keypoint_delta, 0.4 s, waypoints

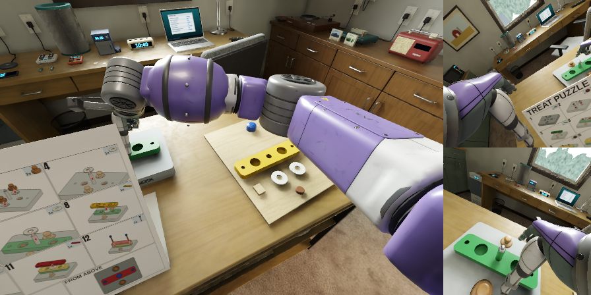R -261 341 375, -20 98 -9, -41 1 91, 69, tips 15 -12 123, 15 102 125, 6 43 78, -10 40 66. L -512 92 44, 0 100 0, 46 0 -89, 96, tips 15 12 123, 21 -106 124, 4 -106 125, -13 -107 122. Base. Head -27 45. Camera 440, 0 71 70, 100 0 0

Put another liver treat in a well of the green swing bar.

R507483502493501518509500486t500514501i500489500m500500496r500500500
